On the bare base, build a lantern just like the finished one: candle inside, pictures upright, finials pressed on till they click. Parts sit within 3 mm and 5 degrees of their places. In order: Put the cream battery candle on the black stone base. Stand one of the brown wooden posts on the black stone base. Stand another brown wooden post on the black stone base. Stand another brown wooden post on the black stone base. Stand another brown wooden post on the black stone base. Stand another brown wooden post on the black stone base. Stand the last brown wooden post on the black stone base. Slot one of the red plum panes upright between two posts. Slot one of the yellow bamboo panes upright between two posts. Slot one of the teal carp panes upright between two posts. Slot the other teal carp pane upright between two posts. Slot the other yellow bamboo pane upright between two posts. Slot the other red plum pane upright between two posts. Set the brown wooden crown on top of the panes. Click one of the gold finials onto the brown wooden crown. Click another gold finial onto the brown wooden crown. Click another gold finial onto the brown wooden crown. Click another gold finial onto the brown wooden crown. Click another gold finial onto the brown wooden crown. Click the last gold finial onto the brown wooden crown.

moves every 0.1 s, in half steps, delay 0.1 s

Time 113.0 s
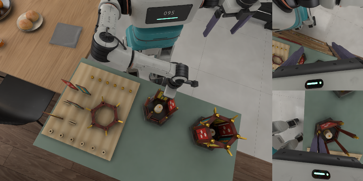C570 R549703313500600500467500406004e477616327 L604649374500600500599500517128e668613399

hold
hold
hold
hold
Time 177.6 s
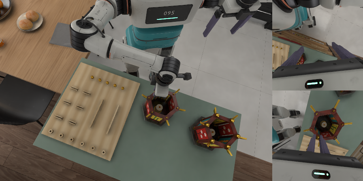C570 R535682307499600501487501401017e462608332 L604649374500600500599500517128e667613399

R587498443
R584502444
R576508450
R557514462
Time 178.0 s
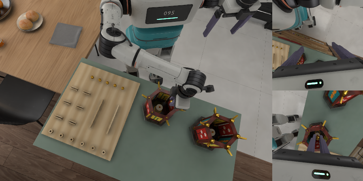C570 R552682297500600502487502401017e485612329 L604649374500600500599500517128e667613399

R535518475
R515520486497502500500
R502518494
R498510499
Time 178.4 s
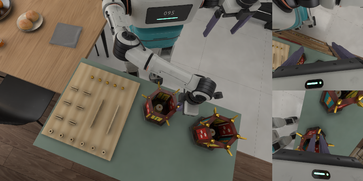C570 R561686292500600501486501401017e496616329 L604649374500600500599500517128e667613399

hold
hold
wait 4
R500506500
R500512500
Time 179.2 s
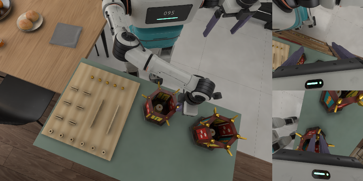C570 R561686292500600500486500401017e496617329 L604649374500600500599500517128e668613399

R500514500
R500516500
R500518500
R500520500
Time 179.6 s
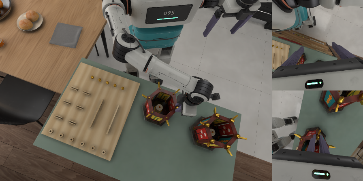C570 R561690292500600500486500401017e496618328 L604649374500600500599500517128e668613399

R500522500
R499530502
hold
hold
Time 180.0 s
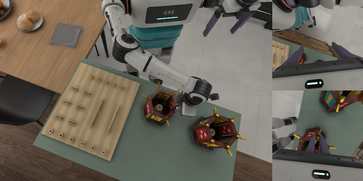C570 R561691292500600500486500401018e496619328 L604649374500600500599500517128e668613399

hold
R500524500
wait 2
R497516500
R497510500
R500502500
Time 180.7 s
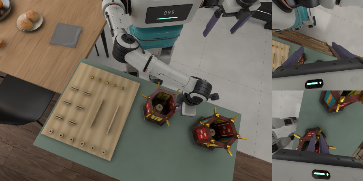C570 R561691292500600500486500401017e496619328 L604649374500600500599500517128e668613399

R500496500
R500494500
hold
hold
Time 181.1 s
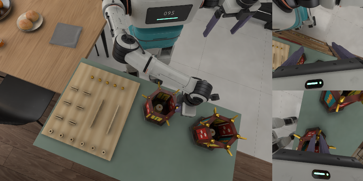C570 R561690292500600500486500401017e496619328 L604649374500600500599500517128e668613399

hold
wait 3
R500502500
R500504500500500500517
hold
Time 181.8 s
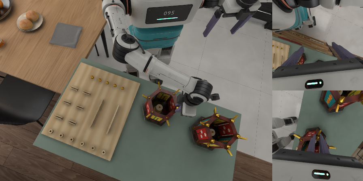C570 R561690292500600500486500401017e496619328 L604649374500600500599500517128e668613399

hold
hold
hold
hold
R500490500
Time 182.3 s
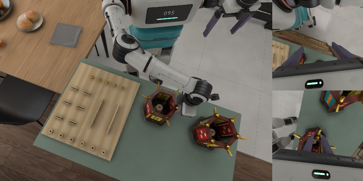C570 R561691292500600500486500401034e496619328 L604649374500600500599500517128e668613399

R499474502e500480506
R492452506
R479438511
R459442522
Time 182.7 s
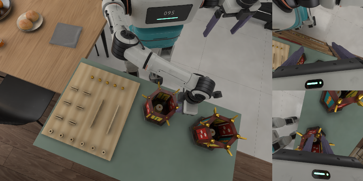C570 R560683292500600500486500401034e495615329 L604649374500600500599500517128e668613399

R438456534500500500503
R421476545
R413492551
R408506553
